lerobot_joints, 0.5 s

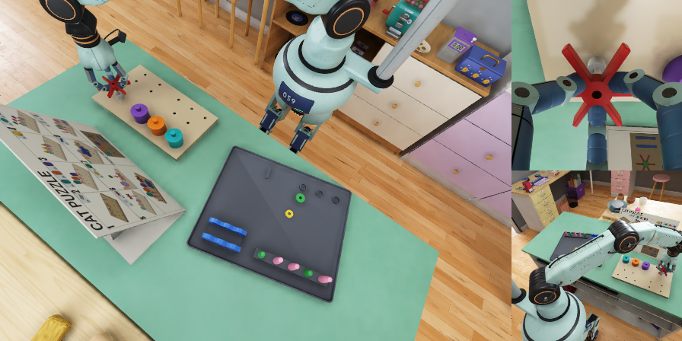R joints 43 58 55 5 62 -105, 463 -463 87, -1 -1 -100, 50 86 -1, 21, tips 0 -19 146, 17 9 146, -16 9 146. Torso joints 274. Base. Camera 697 154 688, -41 -13 -90, -57 81 14
{"j1.pos": 43.5, "j2.pos": 58.0, "j3.pos": 54.7, "j4.pos": 5.4, "j5.pos": 61.8, "j6.pos": -105.5, "grip.pos": 15, "thumb_x.pos": 0.0, "thumb_y.pos": -18.5, "thumb_z.pos": 146.2, "index_x.pos": 16.9, "index_y.pos": 9.4, "index_z.pos": 146.0, "middle_x.pos": -15.6, "middle_y.pos": 9.5, "middle_z.pos": 145.8, "t1.pos": 273.8, "forward.pos": 0.0, "left.pos": 0.0, "turn_left.pos": 0.0}

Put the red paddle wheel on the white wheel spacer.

{"j1.pos": 43.4, "j2.pos": 59.0, "j3.pos": 54.7, "j4.pos": 5.4, "j5.pos": 60.8, "j6.pos": -105.5, "grip.pos": 5, "thumb_x.pos": 0.0, "thumb_y.pos": -7.0, "thumb_z.pos": 141.0, "index_x.pos": 0.7, "index_y.pos": 0.4, "index_z.pos": 137.3, "middle_x.pos": -0.4, "middle_y.pos": 1.6, "middle_z.pos": 137.4, "t1.pos": 273.8, "forward.pos": 0.0, "left.pos": 0.0, "turn_left.pos": 0.0}
